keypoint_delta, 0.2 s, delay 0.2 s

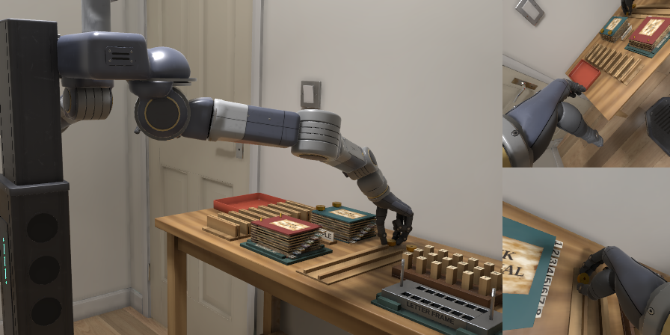R 372 429 1378, 0 100 0, 94 0 33, 20, tips 15 28 125, 24 61 126, 6 64 126, -10 40 66, -21 39 60. L -266 184 1586, -10 99 -7, -92 -12 -37, 96, tips 15 12 123, 21 -106 124, 4 -106 125, -13 -107 122, -28 -104 102. Base. Camera 443, 0 18 98, 100 -2 0

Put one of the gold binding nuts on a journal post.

R501494500514500505483500494t501513496i499495498m500495497r500500495l500500497 L500500500 B500500500
